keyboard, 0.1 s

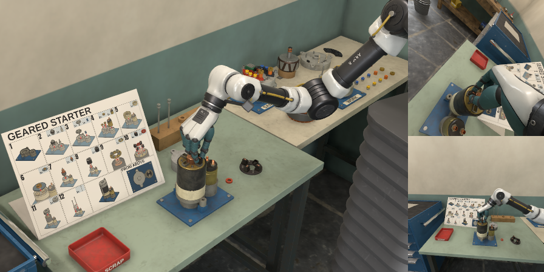R 32 922 1275, 0 100 0, -69 0 -72, 0, tips 15 35 125, 16 57 126, 6 44 68, -9 41 61, -21 40 55. Base. Camera 1107, 3 56 83, 100 -5 0

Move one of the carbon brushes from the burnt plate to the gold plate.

> f2
